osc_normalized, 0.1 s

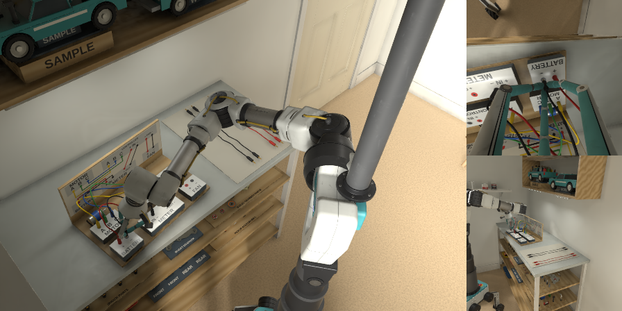R 609 -65 881, 28 -2 -96, 89 37 25, 6, tips 0 -7 199, 11 7 199, -8 5 199. Base. Camera 180 654 2107, 9 -67 -73, -98 -17 4

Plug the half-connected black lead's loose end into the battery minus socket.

[0.002, -0.003, -0.002, 0.006, 0.101, 0.000, 1.00, 0.000, 0.000, 0.000, 0.000, 0.000, 0.000, 0.000, 0.000, 0.000, 0.000, 0.000, 0.000]
